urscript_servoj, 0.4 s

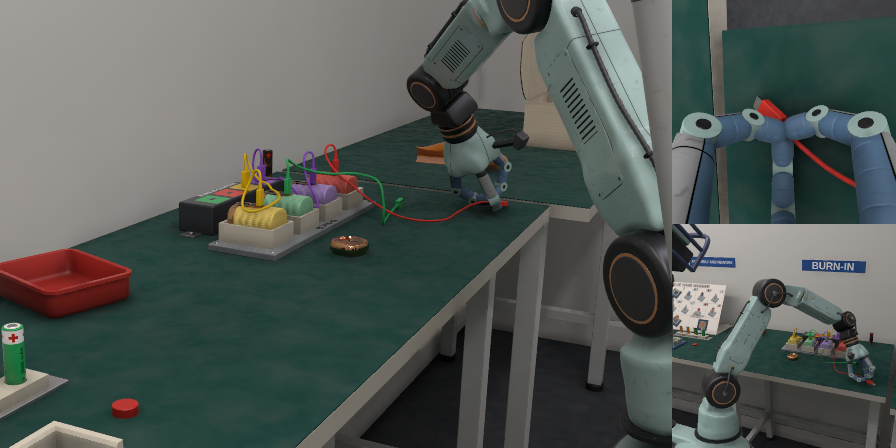R joints 44 19 93 -28 54 -86, 319 -459 11, -28 -47 -84, 42 72 -55, 0, tips 0 -6 130, 8 4 132, -8 3 131. Torso joints 27. Base. Camera -85 1070 381, 40 -88 -26, -91 -42 3
servoj([0.7659, 0.3307, 1.6221, -0.4942, 0.9506, -1.5025])
rq_move(255)
set_thumb([0.000, -0.006, 0.130])
set_index([0.008, 0.004, 0.132])
set_middle([-0.008, 0.003, 0.131])
set_torso([0.027])
set_base([0.000, 0.000, 0.0000])

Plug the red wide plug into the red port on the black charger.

servoj([0.7596, 0.2982, 1.5938, -0.4776, 1.0070, -1.5298])
set_thumb([0.000, 0.002, 0.125])
set_index([-0.007, -0.004, 0.120])
set_middle([0.007, -0.004, 0.120])
set_base([0.000, 0.000, 0.0001])
